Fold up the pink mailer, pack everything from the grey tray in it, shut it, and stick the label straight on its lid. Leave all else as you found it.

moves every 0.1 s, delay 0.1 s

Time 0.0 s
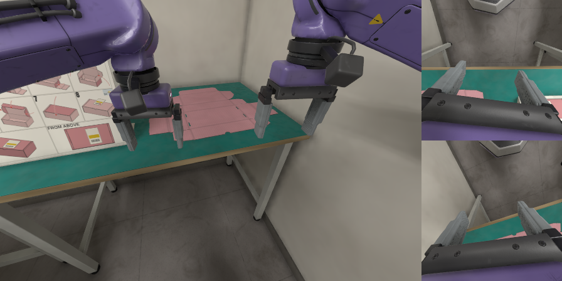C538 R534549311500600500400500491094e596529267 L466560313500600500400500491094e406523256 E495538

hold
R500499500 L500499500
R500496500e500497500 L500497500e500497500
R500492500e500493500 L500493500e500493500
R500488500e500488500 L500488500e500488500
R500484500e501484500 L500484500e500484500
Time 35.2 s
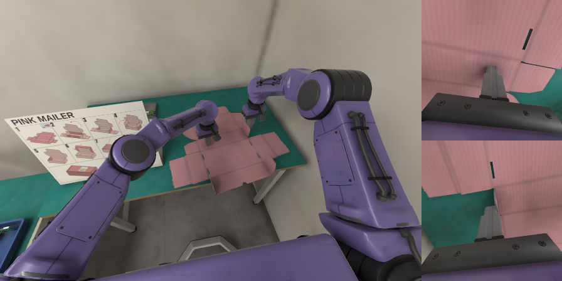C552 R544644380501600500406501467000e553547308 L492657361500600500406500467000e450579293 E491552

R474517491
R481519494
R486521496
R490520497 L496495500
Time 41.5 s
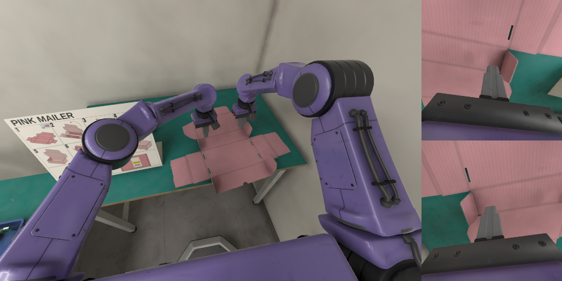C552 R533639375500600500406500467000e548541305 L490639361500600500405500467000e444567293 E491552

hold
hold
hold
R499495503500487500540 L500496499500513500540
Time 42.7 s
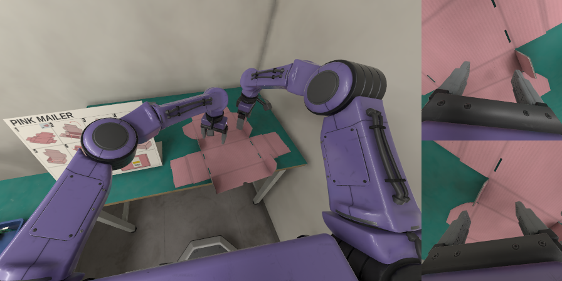C552 R536635379500600500450500414086e555543306 L500638354500600500406500535080e445566293 E491552

R515501503500461500500 L535510476499539500500
R515502503500460500500 L533515478500539500500e516514499
R513506503500462500500 L530521481500539500500e517520499
R509517502500469501500 L522533488500536500500
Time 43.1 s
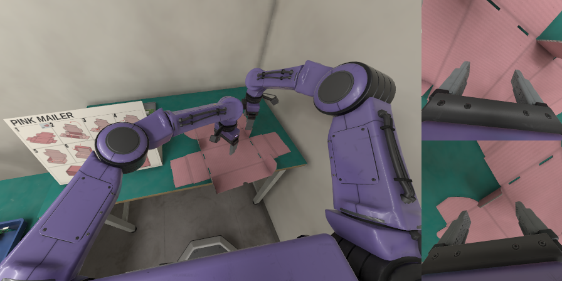C552 R542636380500600500500500400086e561545307 L513643345500600500437500577080e450569292 E491552

R505529501500477500500 L513541494500532500500
R502538500500484500500 L506538498500521500500
R500539500501487500500 L502527500
R500528500 L500516501
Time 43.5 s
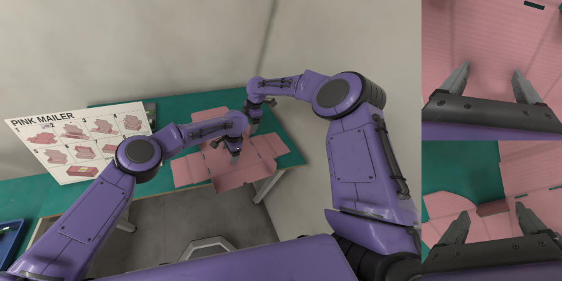C552 R544646380500600499527499404086e564550309 L518655343499600500467500594080e455578291 E491552

L500511500
R500503500500499500500
L500508500500500500500
hold
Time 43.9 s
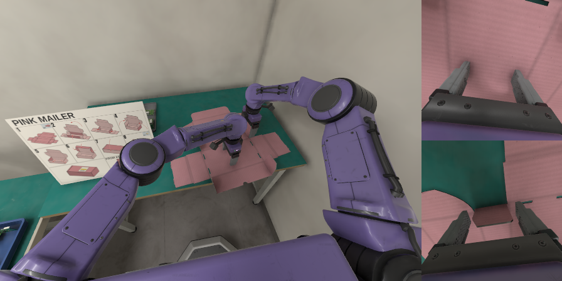C552 R544651381500600500532500405086e564554311 L518657344500600500467500595080e457581291 E491552

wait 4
R501501502
R501502503
hold
hold
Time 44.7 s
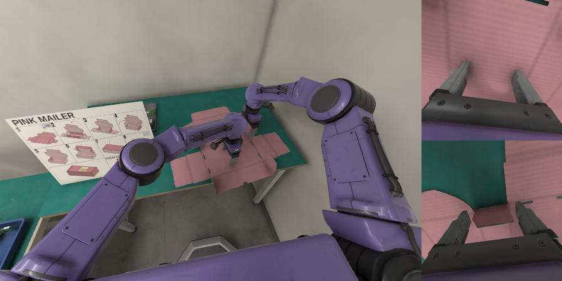C552 R544651381500600500533500405086e564555311 L518657344500600500467500595080e457581291 E491552

hold
R504498495
R507494488
R509487484
R507482484
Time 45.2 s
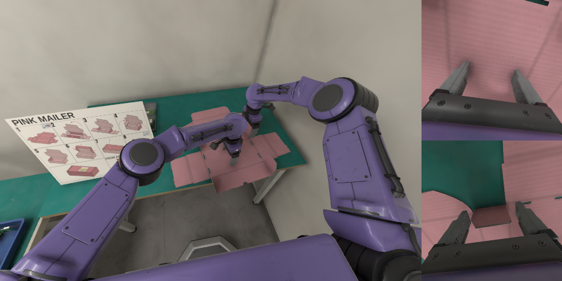C552 R545650379500600500533500405086e566553310 L518657343500600500467500595080e457581291 E491552

R507482483
R508484479
R509487476
R510490473
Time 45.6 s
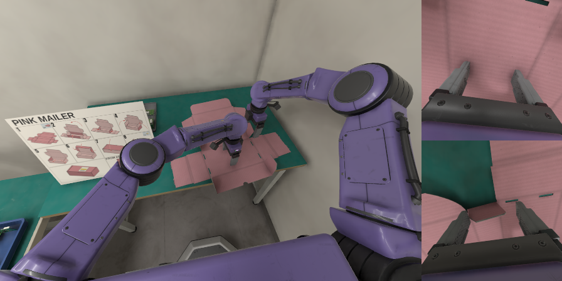C552 R547643374499600502532502405088e570544306 L519657343500600500467500595080e457580291 E491552

R512495471
R512499470
R512503470
R512507471
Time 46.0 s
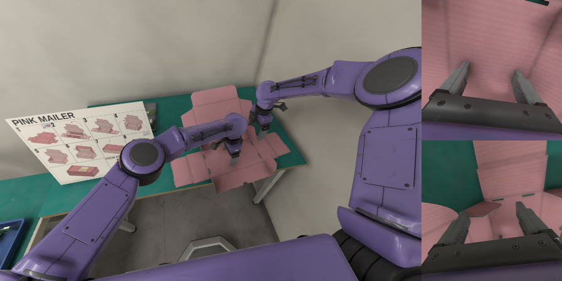C552 R550639366499600503533503405087e574536300 L518657344500600500467500595080e457581291 E491552

R511511473
R510514477
R507513485
R504511492
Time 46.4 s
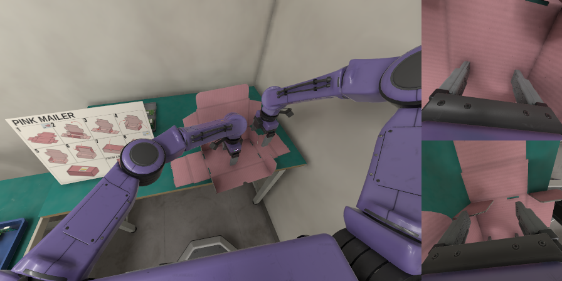C552 R552639359499600503533503406087e577532296 L518657344500600500467500595080e457581291 E491552

hold
hold
hold
R501494502497500499460
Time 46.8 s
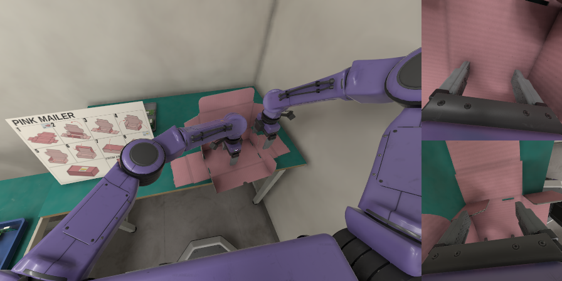C552 R553640356499600503532503405086e578531296 L518657344500600500467500595080e457581291 E491552

R501482500497500499460
R505477487498500499460
R511482469499500500460
R517494452499500500460
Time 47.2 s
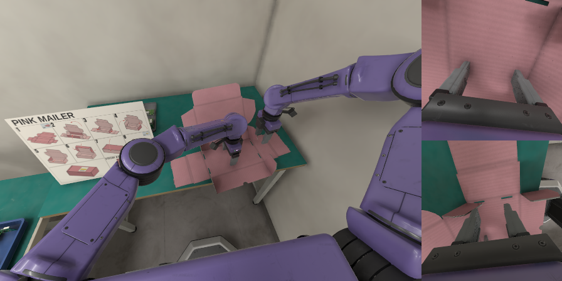C552 R554636355500600501532501405046e578529293 L518657343500600500467500595080e457580291 E491552

R520501445499500500468
R520506441
R520507441
R520509441
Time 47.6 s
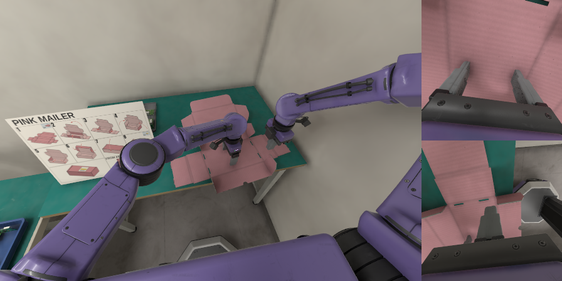C552 R560634337500600501532501405000e584521281 L518657344500600500467500595080e457581291 E491552

R519512446
R514522461
R507532479
R502539493
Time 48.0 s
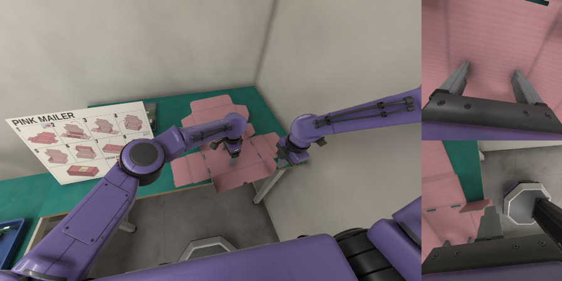C552 R566637319500600501532501405000e587517271 L518657344500600500467500595080e457581291 E491552

R500539499e491516532
R500528501
hold
hold
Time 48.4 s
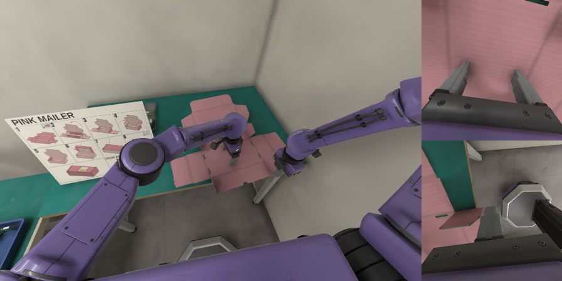C552 R566649316500600500532500405000e584521281 L518657343500600500467500595080e457580291 E491552

hold
R498497508
R496493515
R494487519
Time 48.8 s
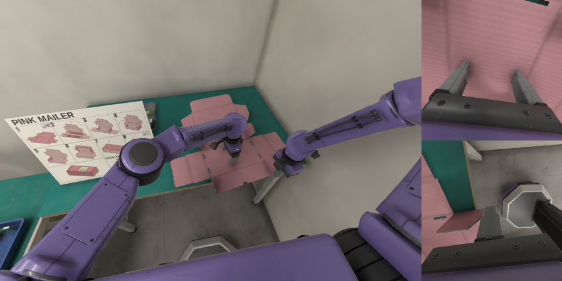C552 R566650317500600500532500405000e584521282 L518657344500600500467500595080e457580291 E491552

R494483519
R493481520
R493482524
R492485527
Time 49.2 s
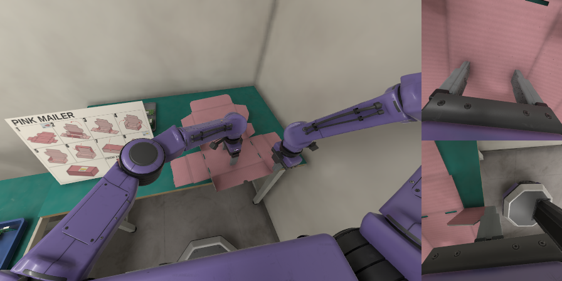C552 R564645322500600499532499405000e585521280 L518657344500600500467500595080e457581291 E491552

R491488529
R490492530
R490496531
R490501531
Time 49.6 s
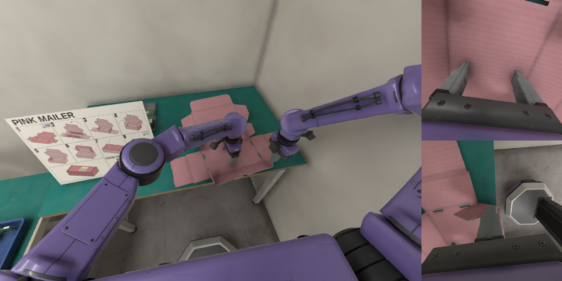C552 R562639330500600499533499405000e585521281 L518657344500600500467500595080e457581291 E491552

R490505531
R491509529
R491511527
R492512525
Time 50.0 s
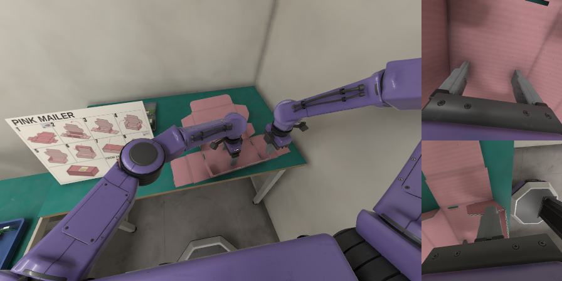C552 R558639339500600500532500405000e583524286 L518657344500600500467500595080e457581291 E491552

R493511522
R495509516
hold
hold
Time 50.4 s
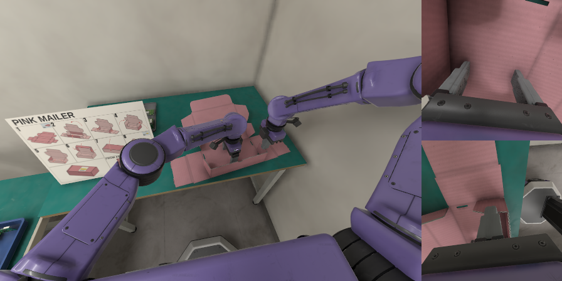C552 R556640345500600499533499405000e580528292 L518657344500600500467500595080e457581292 E491552

hold
hold
L500487497500500500460
L500466493500500500460
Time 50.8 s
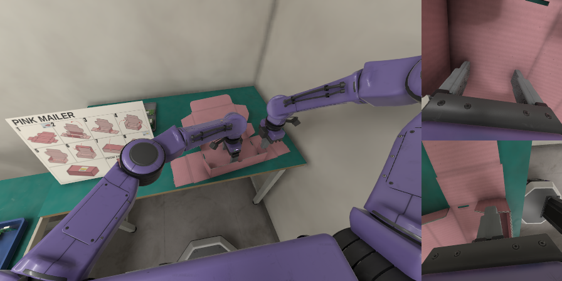C552 R556640346501600499533499405000e580528292 L518657344500600500467500595080e457581292 E491552

L499446491500500500464e481463506
L499441488e483463504
L501454476e479466501
L502471462e480469501
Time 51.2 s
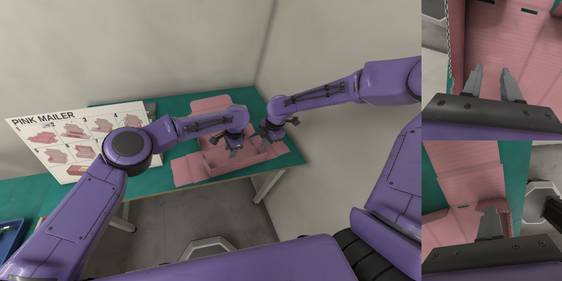C552 R556640346501600499533499405000e580528292 L518643341500600500468500595035e451571293 E491552

L503494456e481479500
L502511462e488492501
L501527476
L500533490
